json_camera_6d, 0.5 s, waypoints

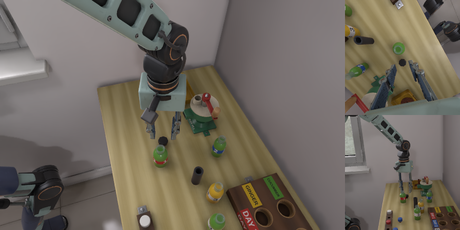R -25 44 604, -3 61 79, -100 -4 -1, 43. Camera 571, 4 -61 -79
{"arm": {"position": [-0.025, 0.044, 0.604], "rotation": [-0.029, 0.790, -0.613, -0.999, -0.042, -0.007], "gripper": 0.043}}

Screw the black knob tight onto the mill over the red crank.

{"arm": {"position": [-0.026, 0.069, 0.636], "rotation": [-0.029, 0.790, -0.613, -0.999, -0.043, -0.008], "gripper": 0.043}}
